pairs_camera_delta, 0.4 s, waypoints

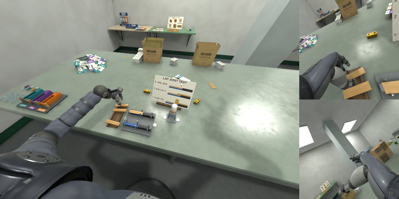R 411 -290 138, -3 -69 72, 93 -29 -23, 96, tips 15 -12 123, 21 106 124, 4 106 125, -13 107 122, -28 104 102. L -218 13 757, 21 69 70, 3 71 -71, 29, tips 15 -16 124, 15 -77 125, 6 -43 74, -10 -40 66, -21 -39 59. Base. Head 17 45. Camera 610, 0 -70 -71

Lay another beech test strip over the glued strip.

R: position x=+0 y=+0 z=+0 | L: position x=+1 y=+12 z=+12 rotation rx=+0.0 ry=-0.2 rz=+0.2 grip=-8 thumb thumb_x=+0 thumb_y=-4 thumb_z=+0 index index_x=+0 index_y=+4 index_z=-1 middle middle_x=+1 middle_y=+0 middle_z=+0 ring ring_x=+0 ring_y=+0 ring_z=-1 little little_x=+0 little_y=+0 little_z=+0 | base forward=+0 left=+0 turn_left=+0.0 | head pan=-0.1 tilt=+0.0
